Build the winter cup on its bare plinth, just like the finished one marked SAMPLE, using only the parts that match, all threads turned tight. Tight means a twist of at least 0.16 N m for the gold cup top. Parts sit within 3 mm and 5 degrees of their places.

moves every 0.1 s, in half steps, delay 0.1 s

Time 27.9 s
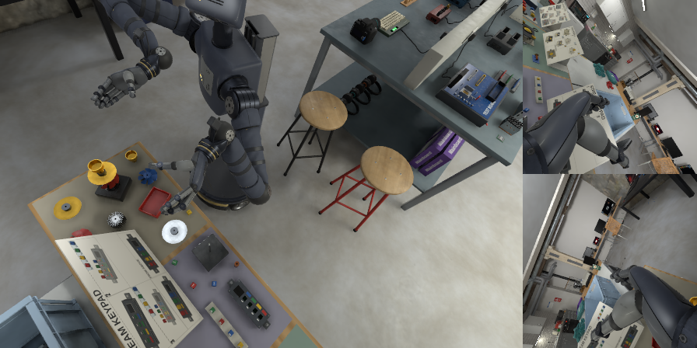C560 R410652394501492400403526496096t515488623i521606624m504606625r487607622l472604602e384635498 L457646319408503462462486591096t515512623i521394624m504394625r487393622l472396602e527712349

hold
R500496500 L500496500
R500484500e500484500 L500484500e500484500
R500470500e500468500 L500468500e501470502
R501458502e500458500 L501456502e500458500
R501450502e501454502 L501448502e500448496
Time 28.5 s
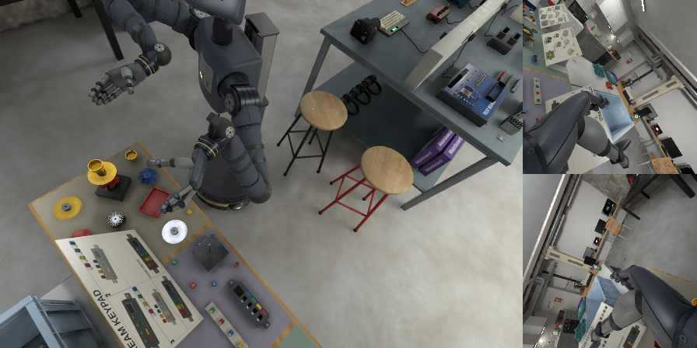C560 R410646394501492400403526496096t515488623i521606624m504606625r487607622l472604602e384629498 L457639319408503462462486591096t515512623i521394624m504394625r487393622l472396602e527706348

R501446502e501452504 L500448500e500446494
R500454500e501456502 L500456500e499456498
R500460500e500460500 L500462500e500462500
R500462500e499462498 L501462502e501464502
R500460500e500460500 L501458502e500460500
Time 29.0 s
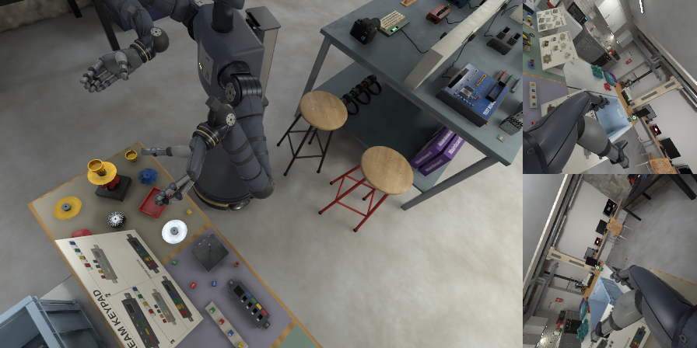C560 R410634394501492400403526497096t515488623i521606624m504606625r487607622l472604602e384617499 L457627319408503462462486591096t515512623i521394624m504394625r487393622l472396602e527693348

R500460500e500460500 L500460500e500460500
R500462500e500462500 L500462500e500462500
R500466500e499464498 L500466500e499466503
R500474500e499468496 L500474500e499476509
hold
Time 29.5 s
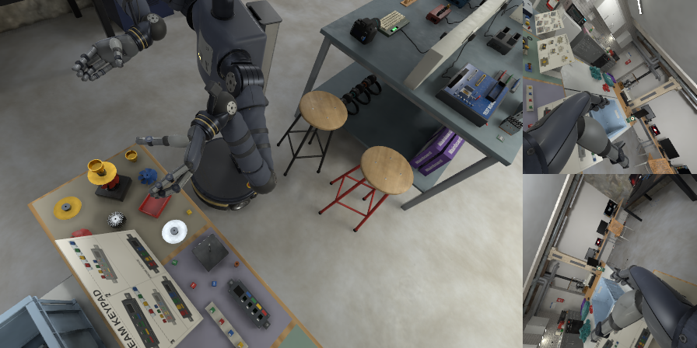C560 R410624394501492400403526496096t515488623i521606624m504606625r487607622l472604602e384607498 L457617319408503462462486591096t515512623i521394624m504394625r487393622l472396602e527683348

hold
hold
hold
hold
R501498502 L501498502
B500500506
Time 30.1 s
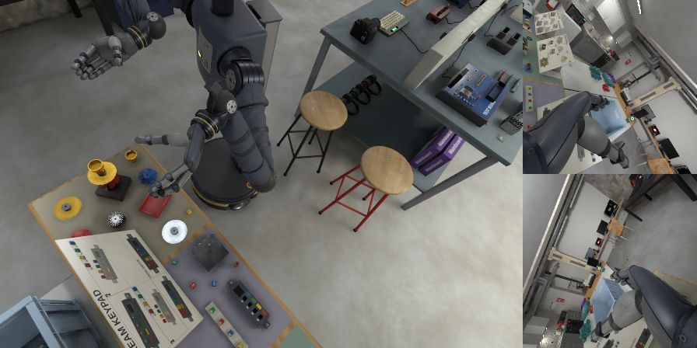C560 R410624394501492400403526496096t515488623i521606624m504606625r487607622l472604602e384606498 L457617319408503462462486591096t515512623i521394624m504394625r487393622l472396602e527683349

B500500518
B500500531
R503500497 B500500542
L506500498 B500500552
R504500499 B500500561
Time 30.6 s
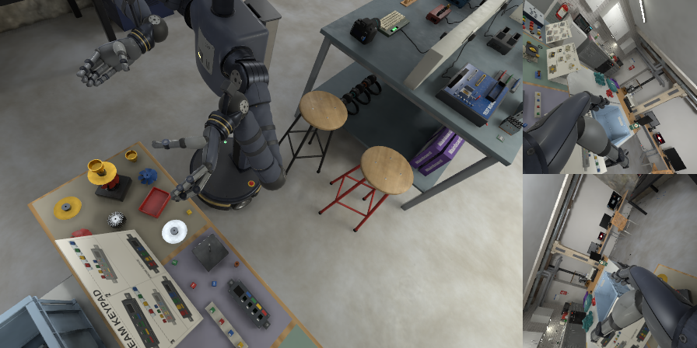C560 R419624385512492401404526486096t515488623i521606624m504606625r487607622l472604602e382606484 L473617316412503452453486587096t515512623i521394624m504394625r487393622l472396602e543683353

B500500568
L502500502 B500500573
R502498500 B500500575
B500500575
B500500574
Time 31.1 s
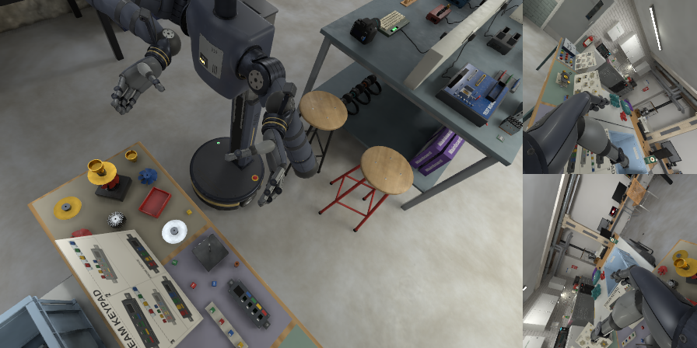C560 R446624368538492408412526461096t515488623i521606624m504606625r487607622l472604602e384606452 L518617316428503431431486571096t515512623i521394624m504394625r487393622l472396602e575684371

B500500571
B500500565
R498500502 B500500557
L498498500 B500500547
B500500536
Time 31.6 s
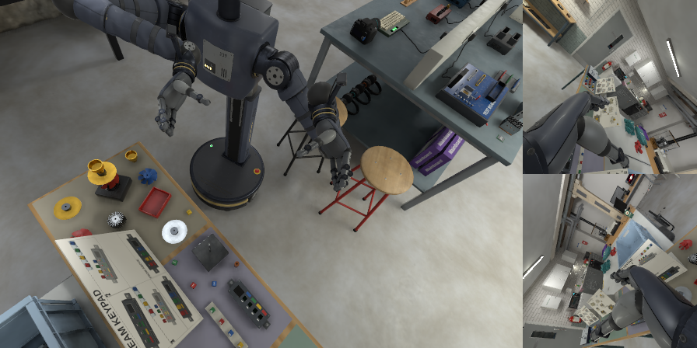C560 R475624359559492420424526441096t515488623i521606624m504606625r487607622l472604602e393606426 L557617326447503415416486552096t515512623i521394624m504394625r487393622l472396602e597684392

R496500501 B500500525
L496498501 B500500513
R496500501 L494498500
hold
R497500501 L498500499
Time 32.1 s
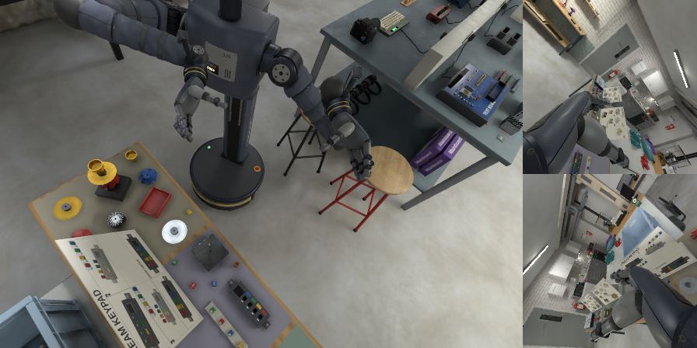C560 R482624357564492424428526436096t515488623i521606624m504606625r487607622l472604602e395606422 L566617330453503412413486546096t515512623i521394624m504394625r487393622l472396602e601683397

hold
hold
hold
hold
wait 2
R503506499503498497500
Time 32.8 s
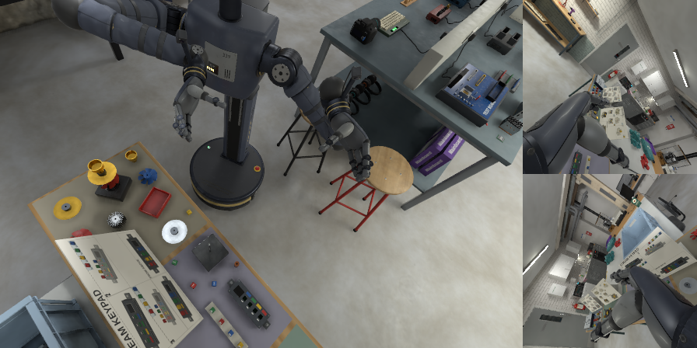C560 R481624358564492424428526436096t515488623i521606624m504606625r487607622l472604602e395606422 L565617330453503412413486546096t515512623i521394624m504394625r487393622l472396602e601683397

R507514498508496494500
R511522497514494490500e501504498
R516530497520492485500e501504498
R521536499527490482500e497510495
R527542502533488475500e498514493
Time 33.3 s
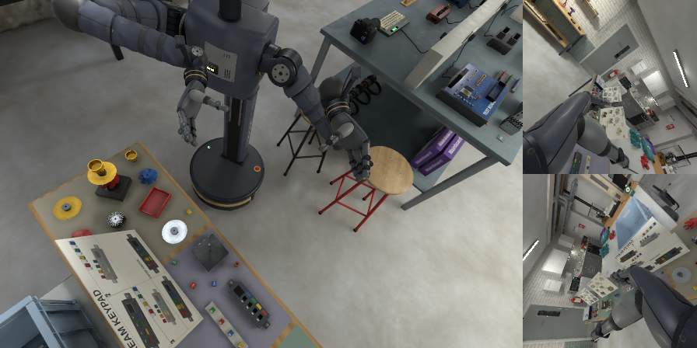C560 R485630357568495427434541437096t515488623i521606624m504606625r487607622l472604602e395609421 L566617330453503412413486546096t515512623i521394624m504394625r487393622l472396602e601683397

R534548507537486470500e496516492
R539550511542484463500e496520492
R545548517547484459500e496522492
R549544523554484452500e497526491
R555536531558486445500e495528490
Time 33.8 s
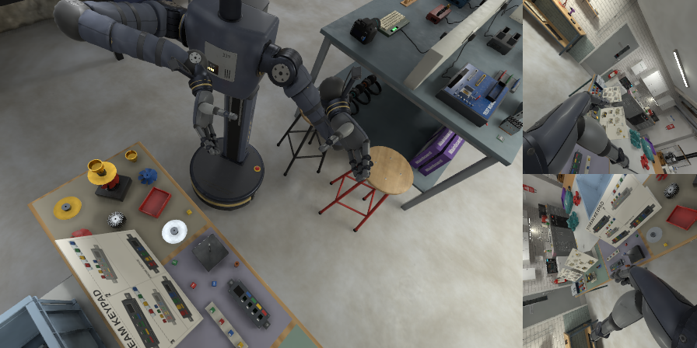C560 R496643360576498435463581455096t515488623i521606624m504606625r487607622l472604602e394615418 L566617330453503412413486546096t515512623i521394624m504394625r487393622l472396602e601683397

R558526536562486440500e497530491
R561512539566488435500e497532491
R560492536570490428500e497532491
R556472533574492421500e494534492
R549452525576494418500e494540492
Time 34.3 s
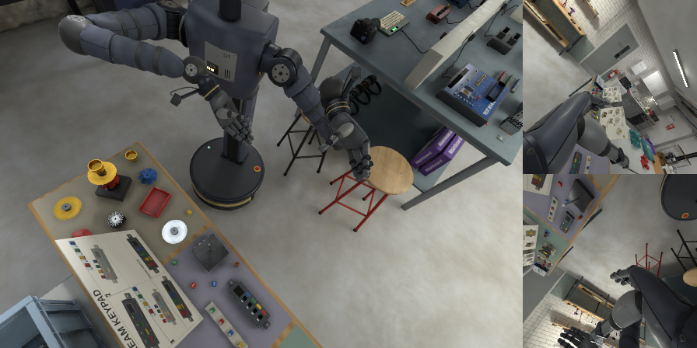C560 R512646370579488439525596513096t515488623i521606624m504606625r487607622l472604602e393623415 L566617330453503412413486546096t515512623i521394624m504394625r487393622l472396602e601683397

R538434513579498414500e496538492
R522418497581500409500e501540492
R504408476582504405500
R481408454583508403500
R459412434581510400500
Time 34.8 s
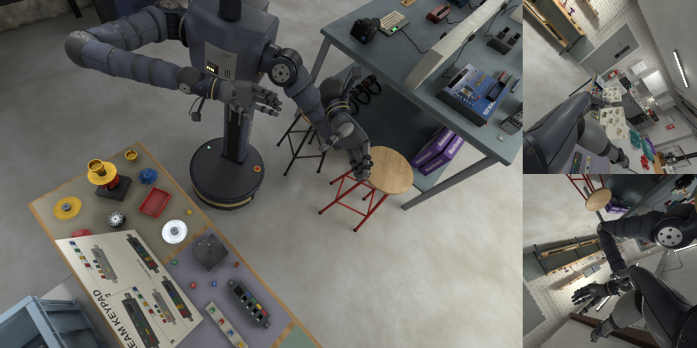C560 R518625368562479424579514560096t515488623i521606624m504606625r487607622l472604602e393632413 L566617330453503412413486546096t515512623i521394624m504394625r487393622l472396602e601683397

R434424413577514399500e500562494
R412446397577518399500e499556496
R393472389575522400500e501550498
R381502387572526402500e503546499
R372534390569532405500e504544499
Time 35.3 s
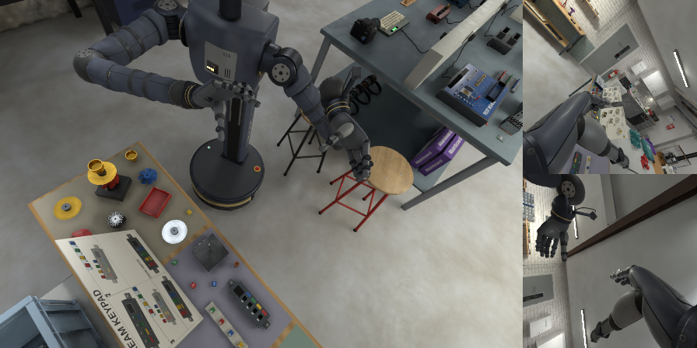C560 R495611341535498406546413518096t515488623i521606624m504606625r487607622l472604602e393647413 L566617330453503412413486546096t515512623i521394624m504394625r487393622l472396602e601683397

R367562399566536408500e504542501
R368588416562540413500e506544502
R374610435560544421500e506540502
R384624455558546426500e506532502
R398632477555546434500e505532504
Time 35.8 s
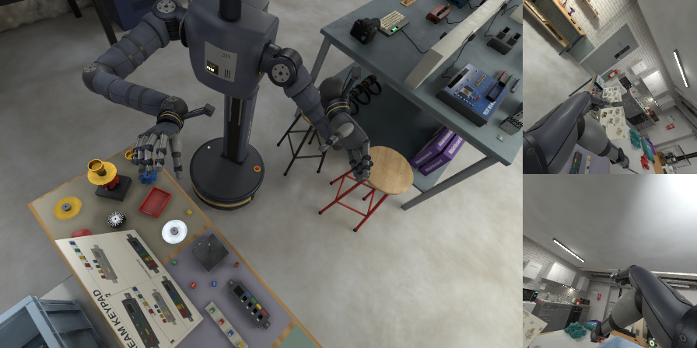C560 R459635318515537408462416460096t515488623i521606624m504606625r487607622l472604602e394658413 L565617330453503412413486546096t515512623i521394624m504394625r487393622l472396602e601683397

R412634498552546444500e505530504
R426630514550546451500e508528503
R439620526547542459500e508526503
R450610536544540464500e507528504
R459596541539536471500e505522504
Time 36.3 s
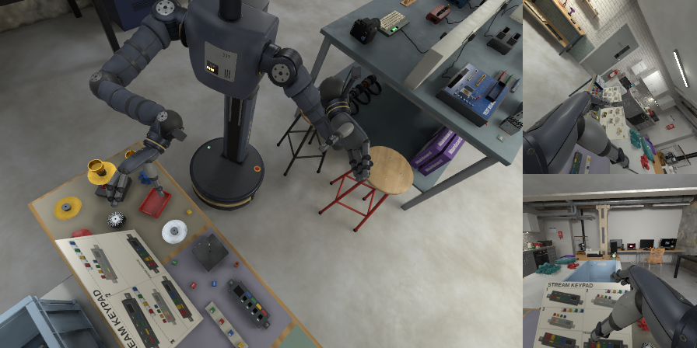C560 R437671321508571430414469459096t515488623i521606624m504606625r487607622l472604602e395666415 L566617330453503412413486546096t515512623i521394624m504394625r487393622l472396602e601683397

R471582543537532478500e506516502
R477568543533528482500e506514502
R485554539526522485500e503512503
R487542532520518490500e501510503
R490530524517512493500e502506501
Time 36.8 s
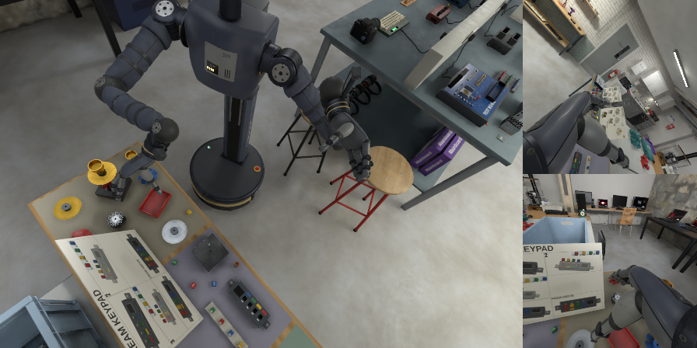C560 R431691333507587451402496479096t515488623i521606624m504606625r487607622l472604602e396670416 L566617330453503412413486546096t515512623i521394624m504394625r487393622l472396602e601683397

R495516515512508496500
R497506508
hold
R500500500
hold
hold
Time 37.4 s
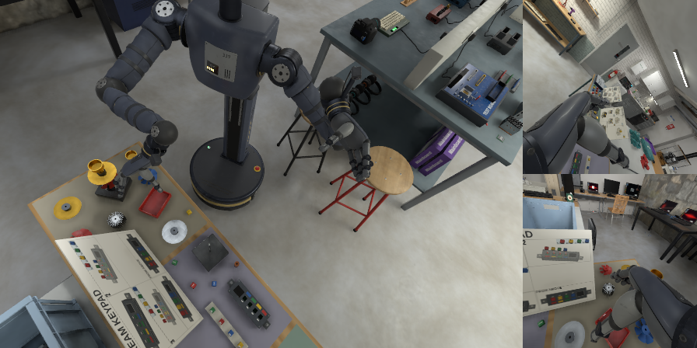C560 R430695336507590457401500484096t515488623i521606624m504606625r487607622l472604602e396671416 L566617330453503412413486546096t515512623i521394624m504394625r487393622l472396602e601683397

R492512493502508501500
R483528488504516499500
R477544482506524500500
R468554475508528501500
R457566471508530501500
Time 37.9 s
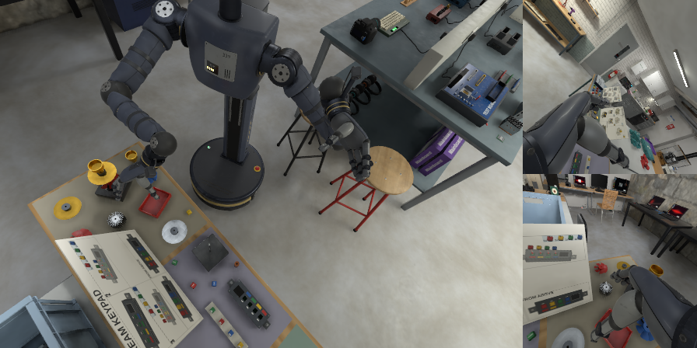C560 R424704332500592461400500500096t515488623i521606624m504606625r487607622l472604602e402673414 L566617330453503412413486546096t515512623i521394624m504394625r487393622l472396602e601683397

R449572470506532500500
R443574475506526500500e529506489
R440574478504518499500e521504492
R442562483502510501500
R453550489500504500500
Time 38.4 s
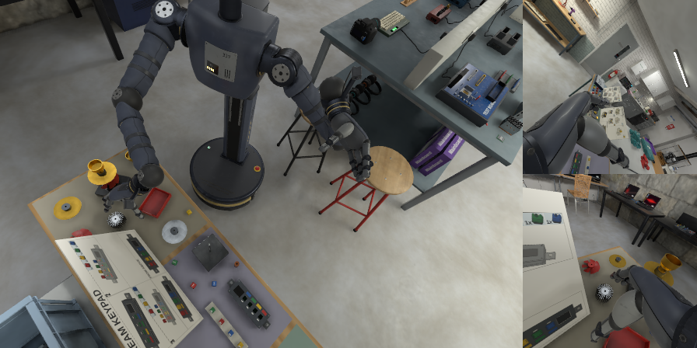C560 R409724325493594467402500521096t515488623i521606624m504606625r487607622l472604602e409676412 L566617329453503412413486546096t515512623i521394624m504394625r487393622l472396602e601683397

R465536493500502500500
R477522494
R490510499
hold
R500500500
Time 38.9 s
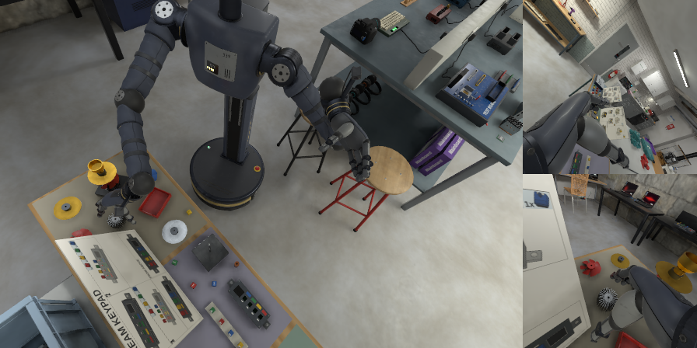C560 R403729324493594467402500522096t515488623i521606624m504606625r487607622l472604602e410677412 L566617330453503412413486546096t515512623i521394624m504394625r487393622l472396602e601683397

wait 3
Rr500499500
Ri501500500m501500500r500480501l501492504
Ri502500500r501448487l503463506
Ri502500500m502500500r502439457l507440486
Rr502461448l506449460
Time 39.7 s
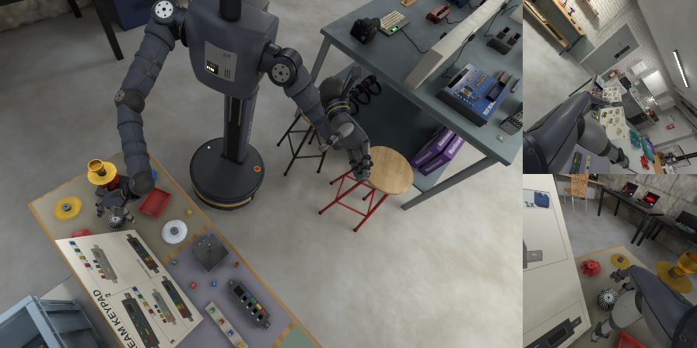C560 R403729324493594467402500522096t515488623i523605624m505606625r489552604l472561606e410677412 L566617330453503412413486546096t515512623i521394624m504394625r487393622l472396602e601683397

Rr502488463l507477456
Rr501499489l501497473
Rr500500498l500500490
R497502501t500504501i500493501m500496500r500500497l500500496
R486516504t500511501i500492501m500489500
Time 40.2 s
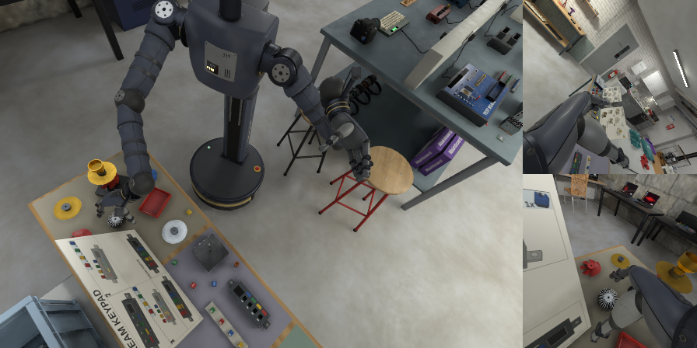C560 R403729324493594467402500522096t515489623i523603625m506605625r490540568l479539561e410677412 L566617330453503412413486546096t515512623i521394624m504394625r487393622l472396602e601683397

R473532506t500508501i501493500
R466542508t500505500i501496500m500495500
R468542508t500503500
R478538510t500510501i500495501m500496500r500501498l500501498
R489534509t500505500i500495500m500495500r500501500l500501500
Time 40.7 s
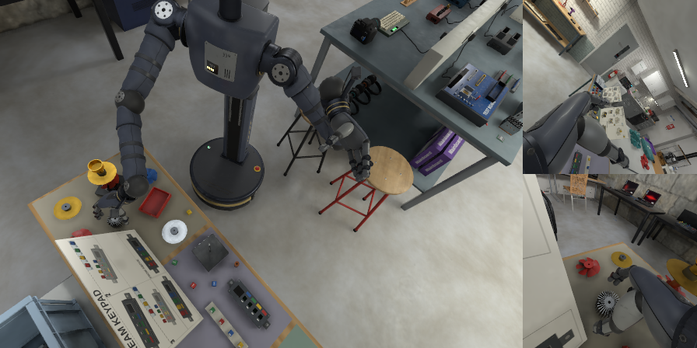C560 R396740326493594467402500522079t515501625i524594626m506595625r490540566l479539559e408681414 L565617330453503412413486546096t515512623i521394624m504394625r487393622l472396602e601683397

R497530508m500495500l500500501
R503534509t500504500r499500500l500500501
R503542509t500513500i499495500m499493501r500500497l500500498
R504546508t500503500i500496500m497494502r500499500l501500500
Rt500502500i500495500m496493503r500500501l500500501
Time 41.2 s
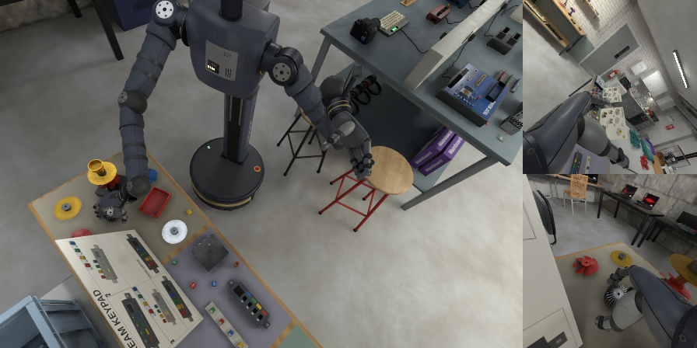C560 R395742328489593466402496521063t515512625i524587625m511592622r490540564l479539558e409683415 L566617331453503412413486547096t515512623i521394624m504394625r487393622l472396602e601684397

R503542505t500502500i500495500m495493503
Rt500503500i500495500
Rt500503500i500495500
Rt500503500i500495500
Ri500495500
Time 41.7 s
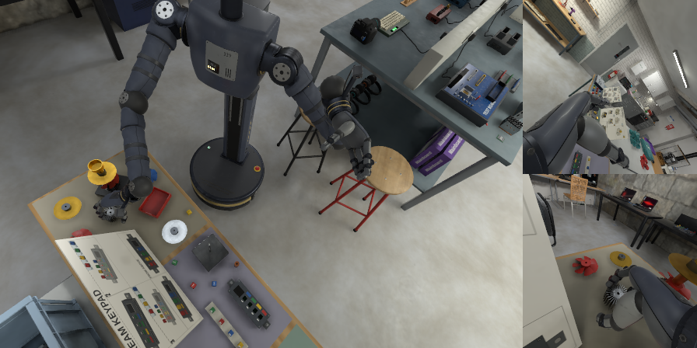C560 R395743328487593466402495521057t515514625i524579625m512592622r490540566l478539560e410683415 L566617331453503412413486547096t515512623i521394624m504394625r487393622l472396602e601684397

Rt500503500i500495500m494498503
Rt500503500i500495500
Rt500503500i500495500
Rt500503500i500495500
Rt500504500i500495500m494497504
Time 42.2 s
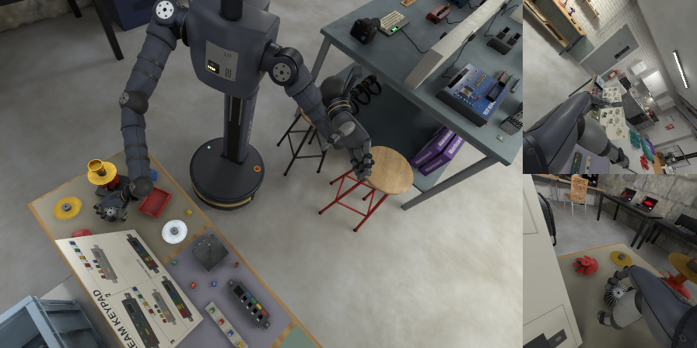C560 R396743328488593466402495521050t515518625i524571625m512594622r490540566l478539560e410683415 L567617331453503412413486546096t515512623i521394624m504394625r487393622l472396602e601684397

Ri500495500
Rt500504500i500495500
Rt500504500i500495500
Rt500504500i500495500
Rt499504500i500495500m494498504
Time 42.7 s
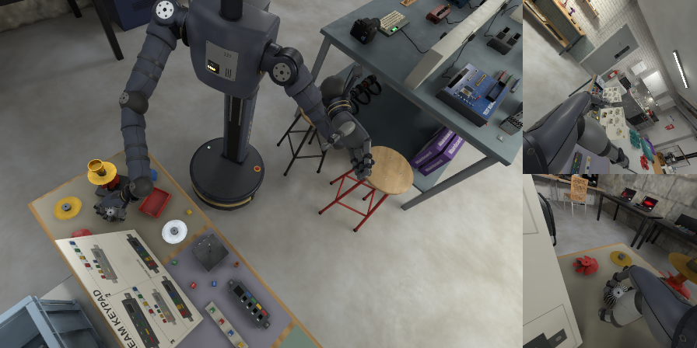C560 R396743328488593466402495521040t516524625i524563626m512594622r490540566l478539560e410683415 L567617331453503412413486546096t515512623i521394624m504394625r487393622l472396602e601684397

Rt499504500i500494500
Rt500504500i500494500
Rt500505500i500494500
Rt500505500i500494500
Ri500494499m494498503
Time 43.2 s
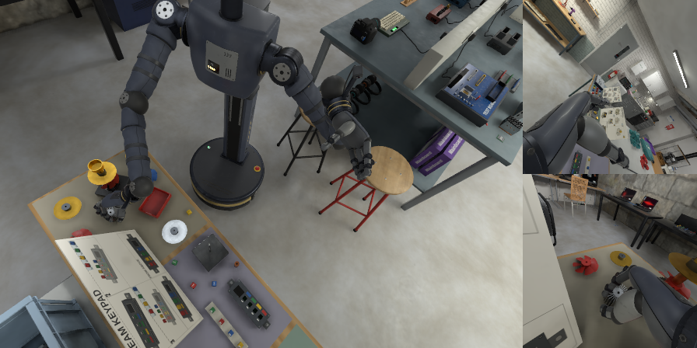C560 R396743328488593466402495521029t515531625i524554626m512594622r490540566l478539560e410683415 L567617331453503412413486547096t515512623i521394624m504394625r487393622l472396602e601683397

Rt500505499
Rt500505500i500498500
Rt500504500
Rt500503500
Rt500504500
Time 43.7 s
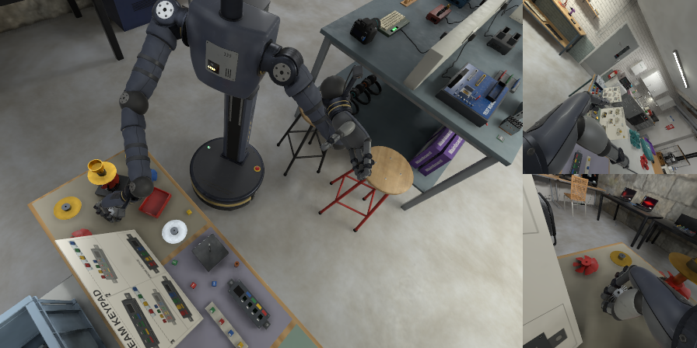C560 R396743328488593466402495521021t515537625i524550626m512595622r490540566l478539560e410683415 L567617331453503412413486547096t515512623i521394624m504394625r487393622l472396602e601683397

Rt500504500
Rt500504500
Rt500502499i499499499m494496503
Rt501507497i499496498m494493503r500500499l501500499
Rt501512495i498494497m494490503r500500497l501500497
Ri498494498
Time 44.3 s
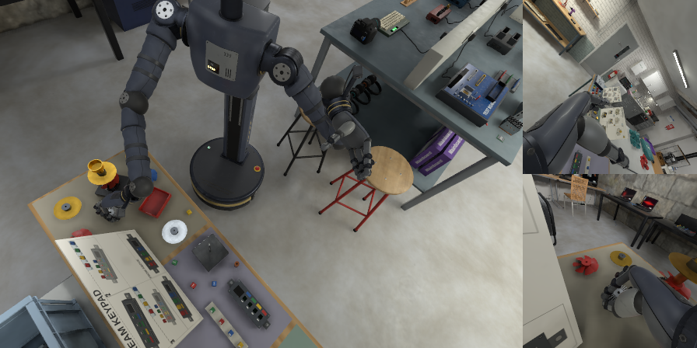C560 R396743328488593466402495521015t515542624i524550625m512594621r490540565l479539559e410683415 L566617331453503412413486547096t515512623i521394624m504394625r487393622l472396602e601683397

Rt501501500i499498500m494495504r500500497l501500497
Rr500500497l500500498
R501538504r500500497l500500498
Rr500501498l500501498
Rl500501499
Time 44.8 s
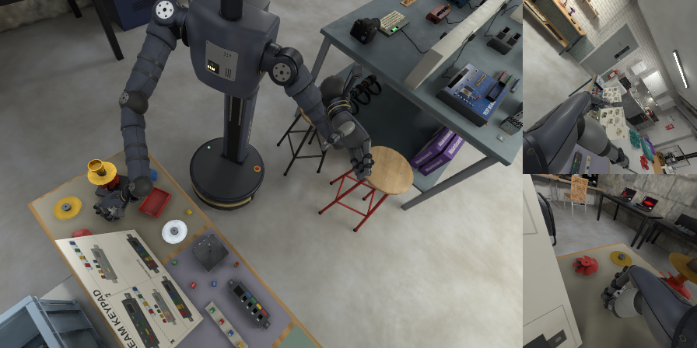C560 R396743328488593466402495521014t514543624i524550626m512593622r490541560l479540554e410683415 L566617331453503412413486547096t515512623i521394624m504394625r487393622l472396602e601683397

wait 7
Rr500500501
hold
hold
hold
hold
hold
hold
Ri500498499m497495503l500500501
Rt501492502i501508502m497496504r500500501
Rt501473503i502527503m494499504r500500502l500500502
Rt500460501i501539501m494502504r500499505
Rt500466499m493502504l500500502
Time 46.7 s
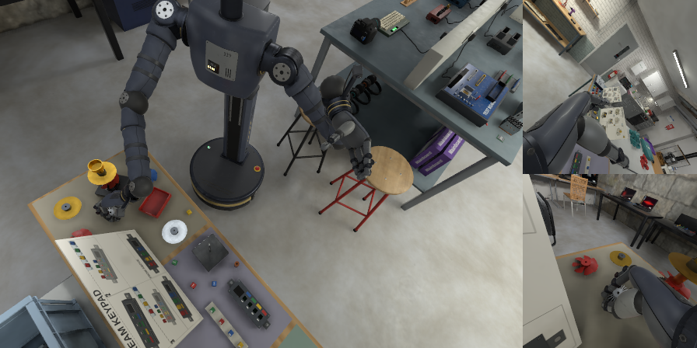C560 R396743328488593466402495521041t515525627i525568629m513594622r490541562l478541556e410683415 L566617331453503412413486547096t515512623i521394624m504394625r487393622l472396602e601683397

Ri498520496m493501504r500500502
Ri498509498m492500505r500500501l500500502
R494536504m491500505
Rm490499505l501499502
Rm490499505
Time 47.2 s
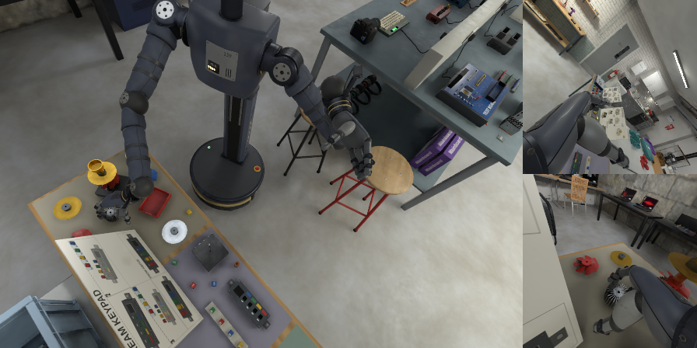C560 R397742327488593466402495521082t515499625i524595626m511596623r490540566l478540559e410683415 L567617331453503412413486546096t515512623i521394624m504394625r487393622l472396602e601683397

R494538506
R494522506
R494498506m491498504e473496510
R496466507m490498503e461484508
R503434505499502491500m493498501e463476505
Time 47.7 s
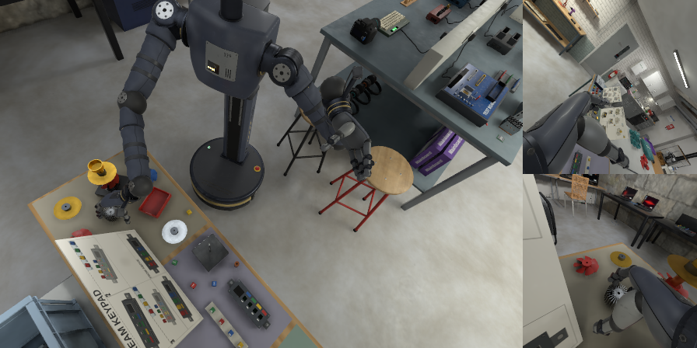C560 R396740328490594467402497521082t515498625i523595626m503595628r490540566l479540560e405681416 L566617329453503412413486546096t515512623i521394624m504394625r487393622l472396602e601683397

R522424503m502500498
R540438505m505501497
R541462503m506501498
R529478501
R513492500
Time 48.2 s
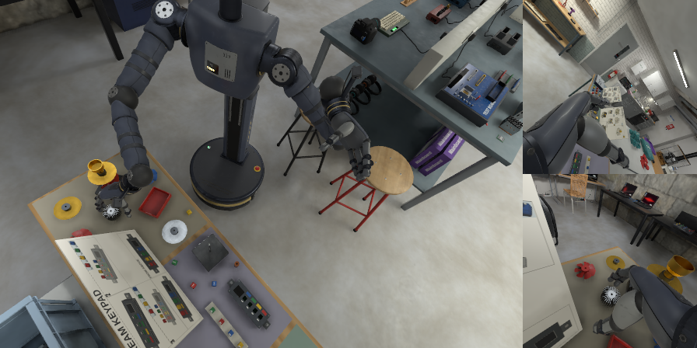C560 R403725329492594466402500522082t515498625i523595626m505595626r490540566l479540560e404678415 L566617330453503412413486546096t515512623i521394624m504394625r487393622l472396602e601683397

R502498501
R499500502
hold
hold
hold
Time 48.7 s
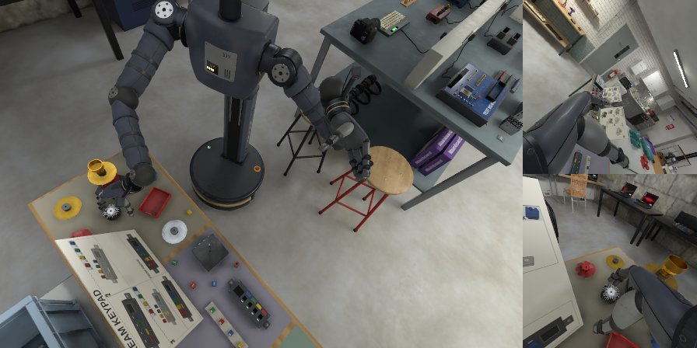C560 R404724329493594466402500522082t515498625i523595626m506595626r490540566l479540560e404677415 L566617330453503412413486546096t515512623i521394624m504394625r487393622l472396602e601683397

hold
hold
R517484506500492500500
R536466512500482500500
R549452518500474500500
R553446526502468501500
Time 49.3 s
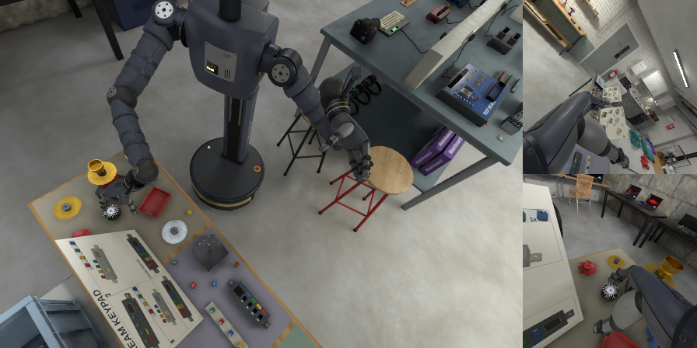C560 R410719331496594466401500513082t515498625i523595626m506595626r490540566l479540560e400677416 L566617329453503412413486546096t515512623i521394624m504394625r487393622l472396602e601683397

R546446532502464501500e461484517
R535450535500462500500
R525454538500460500500
R518458542501460498500
R510462546501462498500
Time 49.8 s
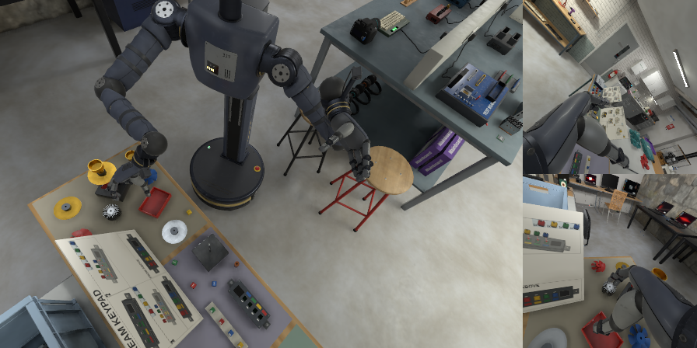C560 R421705340507594467403499477082t515498625i523595626m506595626r490540566l479540560e388674423 L566617330453503412413486547096t515512623i521394624m504394625r487393622l472396602e601683397

R506466546503462499500
R501468549502462501500e447482546
R496470549500462500500e445480551
R493472546501462498500
R492474544501466498500
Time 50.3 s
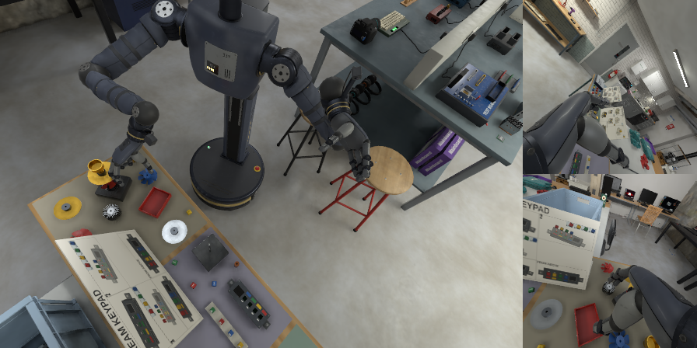C560 R422696354519594472417500444082t515498625i523595626m506595626r490540566l479540560e374670436 L566617330453503412413486547096t515512623i521394624m504394625r487393622l472396602e601684397

R494478536500472500500
R498484527500478500500
R499492515
hold
hold
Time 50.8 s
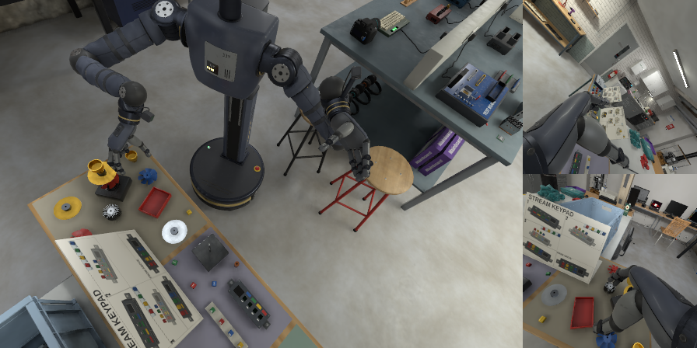C560 R421692361524594476430500429082t515498625i523595626m506595626r490540566l479540560e369668443 L566617330453503412413486547096t515512623i521394624m504394625r487393622l472396602e601683397

hold
hold
R500500500500498500500e491472501
Re485446499
Re483436501
Re487440500
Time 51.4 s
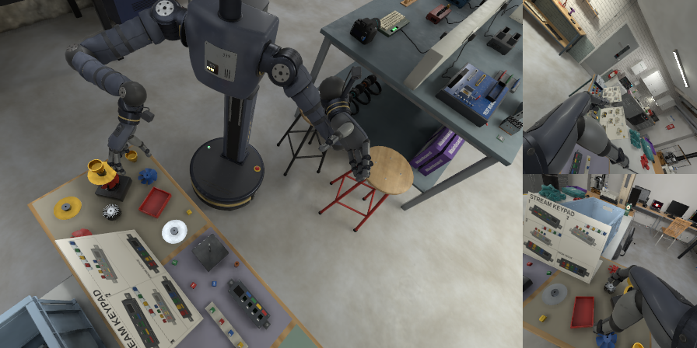C560 R421692361524594476430500428082t515498625i523595626m506595626r490540566l479540560e366659443 L566617330453503412413486546096t515512623i521394624m504394625r487393622l472396602e601683397

Re492442499
Re494440498
Re497438497
Re499456497
hold
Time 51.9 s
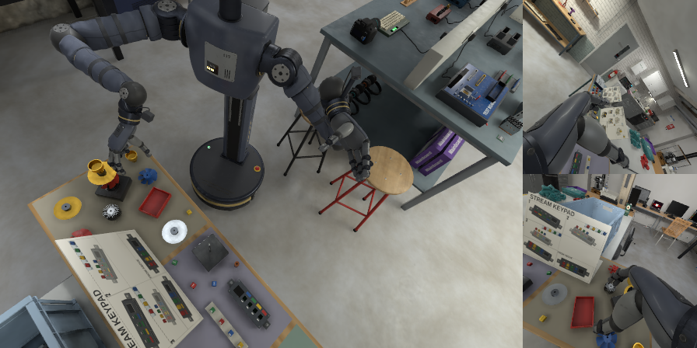C560 R421692361524594476430500429082t515498625i523595626m506595626r490540566l479540560e365644443 L566617330453503412413486546096t515512623i521394624m504394625r487393622l472396602e601683397

hold
hold
hold
hold
B504500506
